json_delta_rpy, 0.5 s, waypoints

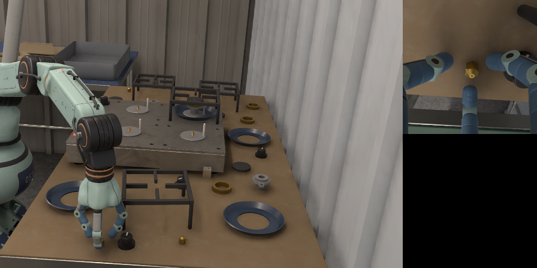R 395 -549 23, 0 0 -100, 91 -42 0, 40, tips 0 -28 147, 24 14 147, -24 14 147. Base. Camera 593 -1475 659, 1 93 -37, 100 2 7

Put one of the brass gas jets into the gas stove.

{"arm": {"position": {"x": 0.3, "y": 0.0, "z": -5.6}, "rotation": {"roll": -0.1, "pitch": -0.1, "yaw": 0.2}, "grip": 0.23, "thumb": {"thumb_x": 0.0, "thumb_y": 5.0, "thumb_z": 0.0}, "index": {"index_x": -4.0, "index_y": -3.0, "index_z": 0.0}, "middle": {"middle_x": 4.0, "middle_y": -2.0, "middle_z": 0.0}}}
